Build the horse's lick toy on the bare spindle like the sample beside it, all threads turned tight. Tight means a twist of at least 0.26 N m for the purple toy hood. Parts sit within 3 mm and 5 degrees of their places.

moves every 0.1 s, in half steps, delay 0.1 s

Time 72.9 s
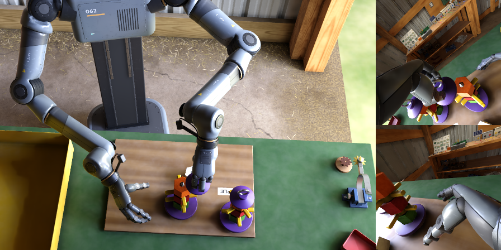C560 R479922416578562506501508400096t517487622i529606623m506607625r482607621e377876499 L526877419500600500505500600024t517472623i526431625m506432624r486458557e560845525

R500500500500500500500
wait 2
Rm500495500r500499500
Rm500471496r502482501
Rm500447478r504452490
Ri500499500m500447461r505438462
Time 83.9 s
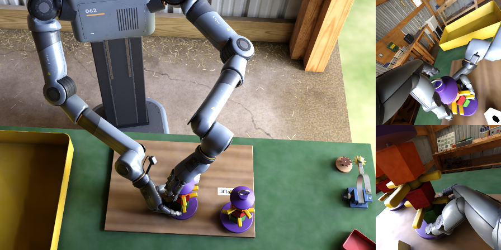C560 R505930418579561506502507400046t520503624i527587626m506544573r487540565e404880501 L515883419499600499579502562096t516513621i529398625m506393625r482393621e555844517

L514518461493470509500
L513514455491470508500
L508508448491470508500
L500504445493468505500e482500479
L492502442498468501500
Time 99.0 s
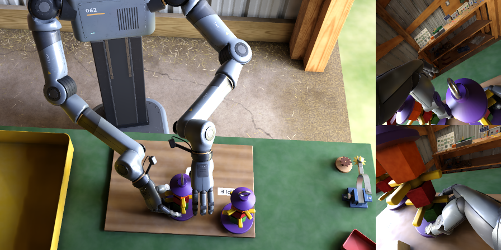C560 R504930418579562506501507400048t521503624i528591626m506544573r487540565e405880501 L526888408502599487488513598096t518511622i529395624m506393625r482393621e554853522

L493504449
Rt497504500i500495500m500500497 L498504455503498501500
Rt497502500i500497500m500500497r500501498 L509506481505498502500
Rt496501500i500498500 L525506526507496501500t500501500
Rt496500500i500499500m500500499 L522506567507496501500t497503500
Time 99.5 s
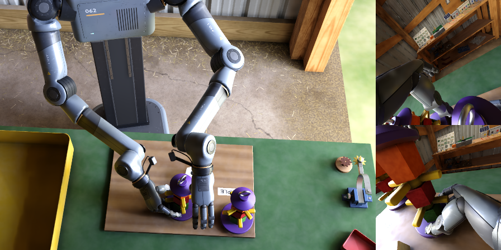C560 R504930418579561506502507400047t521503624i528590625m506544569r487541561e405880501 L526888398501599489488511599096t520509622i529395624m506393625r482393621e547851514

Rt496500500m500500502r500500501 L494504587507496501500t497504499e548508555
Rm500500503r500499502 L461506580509496500500t498495501i500505501m500505500r500505500e531508541
Rt496499499i500499500m500500503r500499503 L436506554509496500500e506510513
Ri500499500m500500502 L435506526510496502500m500505500r500505500e487508490
Rt496498499m500500502r500500502 L450506511512496502500i500499499m500501500r500504500
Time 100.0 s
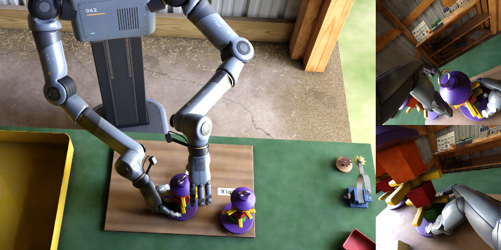C560 R505930418579562506502507400047t521504624i528591625m506544571r487541562e404880501 L521889417501600495484505599092t517507623i528402626m506397625r482397621e555854524

Rt496498500 L473504503509498500500t499494501m500501500
Rr500500501 L488502498t499499500i501494498m500502500r500501500
Rm500500501 Lt500497501i501495499m500501500r500503500
Rr500500501 Lt500493501i500498499m500503500r500501500
Lt500488501i500502500m500503500
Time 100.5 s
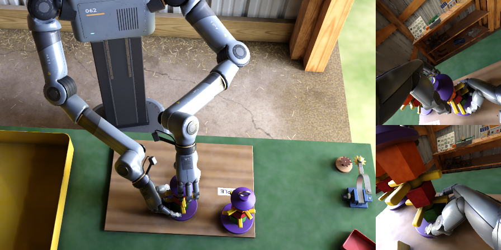C560 R505930418579561506502507400048t521503624i528591625m506544573r487540565e405880501 L513890419500600500482500598085t517503624i528403626m506399625r483401621e553854521

Lt500501499i500500499m500504500r500502500
L503500497t500506499i500501499
L503498497i500505499m500507500r501507500
Li499510499m500505500r500505500
Li500504500m500505500r500505500
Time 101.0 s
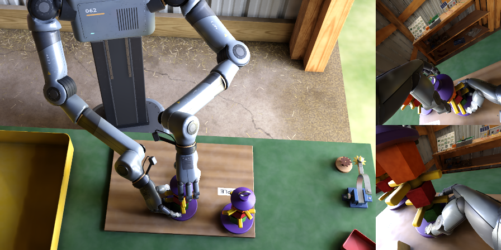C560 R505930418579561506502507400048t521503624i528591625m506544573r487541565e405879501 L513889419500600500482500598081t517503624i528405625m506405625r483405621e553854521

Li500498500m500505500r500505500
Lt500497500i500502500m500501500r501506500
Lt500489501i499507500m500502500r500503500
Lt501481501i499512500m500504500r500502500
Lt501477500i499515500m500506499
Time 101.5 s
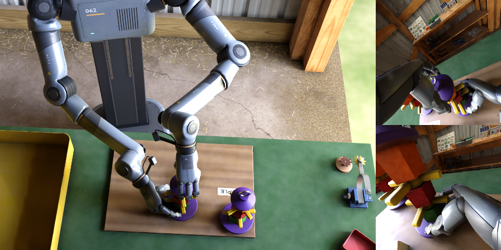C560 R505930418579561506502507400048t521503624i528591625m506544573r487541565e405880501 L513889419500600500482500598074t517500624i528409625m506410625r484413621e553854521

Lt501480500
Lt501478499i499517499m500508499r500503500
hold
L503502497500502500500i499517500r500503500
L503504497500508500500
L504506498500516500500
L504508498500530500500
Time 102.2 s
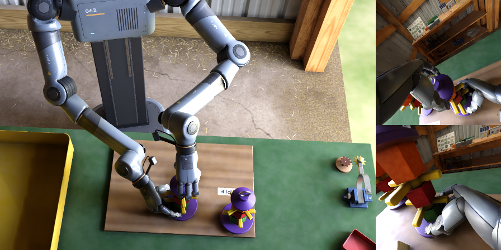C560 R505930418579561506502507400048t521503624i528591625m506544573r487541565e405880501 L513889419500600500485500599069t517497624i527411625m506411624r484417621e553854521

L504510498500550500500
L504512498500568500500
L504512498500582500500
L503514497500586500500
L503516497500582500500
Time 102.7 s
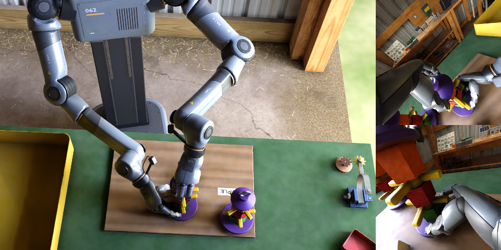C560 R505930418579561506502507400048t521503624i528591625m506544573r487541565e405879501 L513889419500600500534500594069t517496624i527411625m506411624r484417621e556850523

L503516497500572500500
L501516497501556502500t497478499m500507500
L501514497503544501500
R497516497 L500514496500536500500t494478499
L498514496500526500500
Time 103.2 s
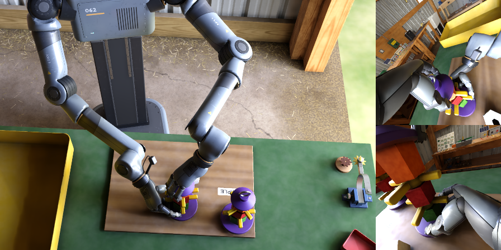C560 R504930418579562506501507400049t521502624i528592625m506544573r487541565e405880501 L514890419500600500579500561069t521497624i527411625m506411624r484417621e553846517

Ri500499501 Lt494477499i499514500
R500516500
hold
Ri500499500
Ri500499500m500500501 Lt498487500i500507500m500504500
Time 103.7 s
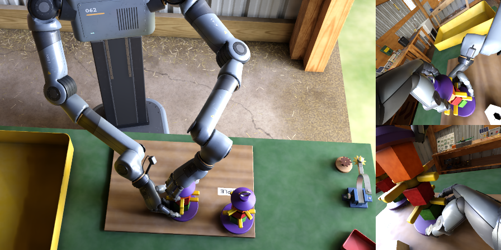C560 R504930418578562505501506400050t518502624i528592625m506544573r487541565e405880501 L514890419500600500585500553069t517497624i527412625m506411625r484417621e551845515

Rt498498500i500501500r500500501 L499510498t500499500i500501500m500501500
R497514499t498497500i500502500m500500501 L499508498t500501500i500499500m500499500r500499500
R497510499t498496500i500503500m500500501r500500501 L499506498t500501500i500498500m500498500r500498500
R496502500e487494490 L499504498t500501500i500498500m500498500r500497500
R493492499t498497500i500504500e482494488 L501500497t500502500i500497500m500497500r500496500
R483480496t498498499e471494489 L501486497t500508500i501491500m500491500r499488500
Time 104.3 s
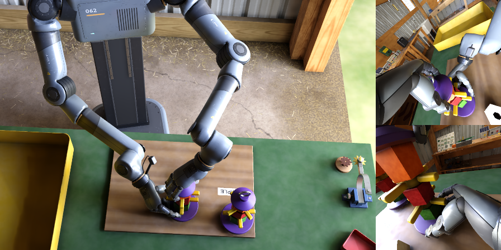C560 R504930418578562506502507400054t518498624i528594625m506544574r487541566e403880501 L514890419500600500585500552074t518500624i527410625m506409625r484415621e551846515

R471468498t500499500i500501500e456494489 L500458500t499510499i501493501m500490500r499487500
R451458497t500501500i500499500e436492489 L499428503498498501500t499507499i501493500r499488500
R437446497e422486486 L500406504495492504500t500501500i500496500r499493500
R430436495e416478487 L509400511493486509500t500499500
R431430493e417470486 L528408529491478515500
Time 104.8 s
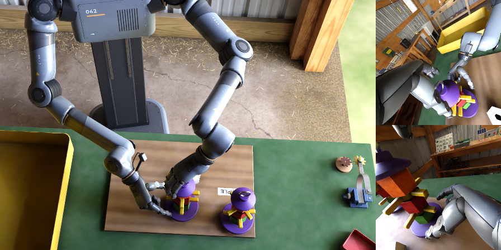C560 R494921417578563506501508400055t516497624i528595625m506544575r487541566e390878498 L514877418499600499584502554093t517509623i528400625m506398625r483400621e553841515

R441434495e429468487 L548432549488472518500
R457444497e446472491 L566462567486472519500
R474462500e465480495 L571484574488476518500
R487482501e483488496 L560494563493482514500
L538498542497488508500
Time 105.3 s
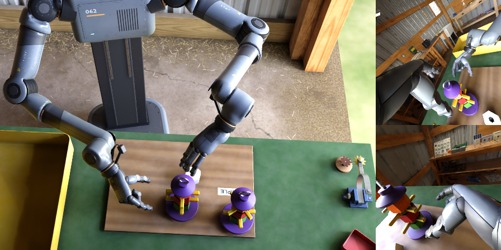C560 R480905416578563506501508400055t516498624i528595625m506544575r487541566e373871496 L526860431486598485568520570093t517508623i529399625m506398625r483398621e569839538

R498502496 L516500517
R496502495 L500500500
L496502495
hold
hold
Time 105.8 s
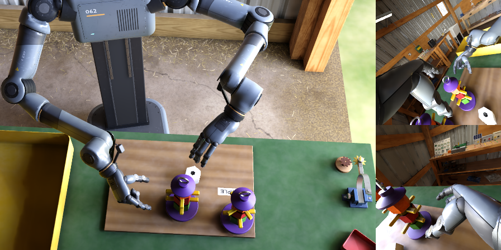C560 R479905416578563507502508400055t516498624i528595625m506544575r487541566e372870495 L531860436483597483564524573093t517508623i529399625m506398625r483398621e572838546

L502500504
R503500501 L503500501
Le502494504
L500500500
hold
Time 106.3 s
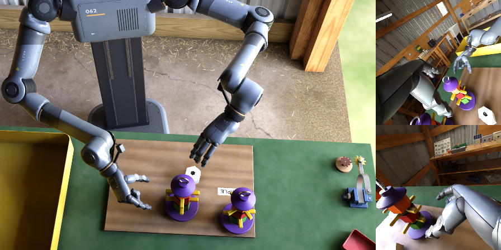C560 R480905416578563506502508400055t516498624i528595625m506544575r487541566e373870495 L531860437483597483564524573093t517508623i529399625m506398625r483398621e572837546

hold
hold
hold
hold
hold
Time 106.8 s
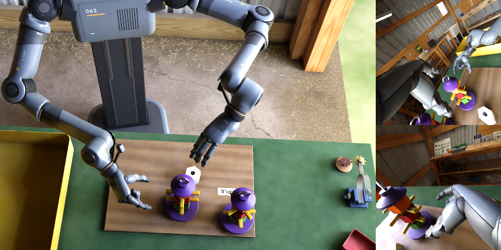C560 R480905416578563506502508400055t516498624i528595625m506544575r487541566e373870495 L531860437483597483564524573093t517508623i529399625m506398625r483398621e572837546

hold
hold
hold
hold
hold
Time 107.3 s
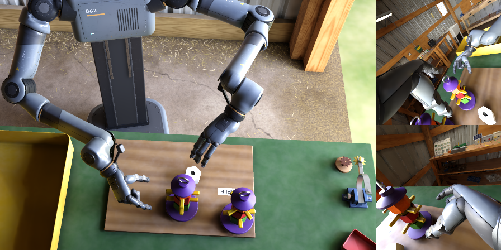C560 R480905416578563506502508400055t516498624i528595625m506544575r487541566e373870495 L531860437483597483564524573093t517508623i529399625m506398625r483398621e572837546

done
